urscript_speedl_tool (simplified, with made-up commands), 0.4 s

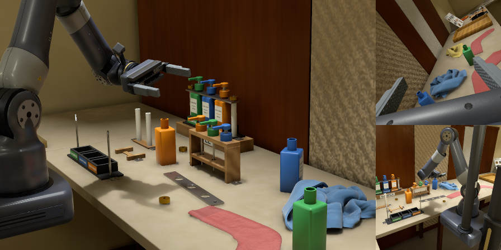R -50 253 1466, 77 7 -63, -62 27 -73, 110. Base. Camera 549, -1 24 97, 100 3 0

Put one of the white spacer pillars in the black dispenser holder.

speedl(in_tool([0.000, 0.000, 0.002, 0.00, 0.00, 0.00]), a=5)
rq_move(0)
set_base([0.020, 0.154, -0.053])
